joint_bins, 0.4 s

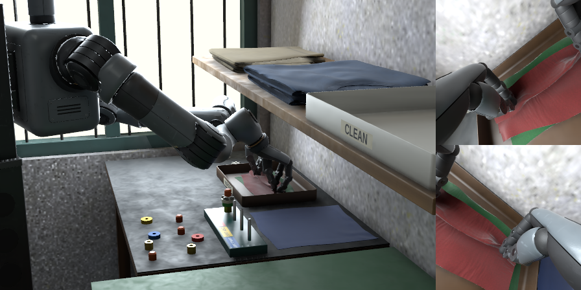R joints 38 35 -57 87 15 -71 79, 645 -143 32, 0 1 -100, 95 -32 -1, 0, tips 14 43 123, 23 44 123, 6 54 126, -13 48 121. L joints 44 13 -45 64 23 -55 30, 690 11 31, -1 0 -100, -95 33 1, 0, tips 16 -46 123, 24 -51 125, 6 -48 125, -13 -48 121. Torso joints 633. Base. Camera -483 -1568 633, 53 81 -26, 84 -55 -1

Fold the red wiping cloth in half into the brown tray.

130 130 125 129 130 128 130 0 128 128 129 128 128 128 128 128 128 128 128 128 128 128 128 129 128 127 128 0 128 129 129 128 128 128 128 128 128 128 128 128 128 128 128 128
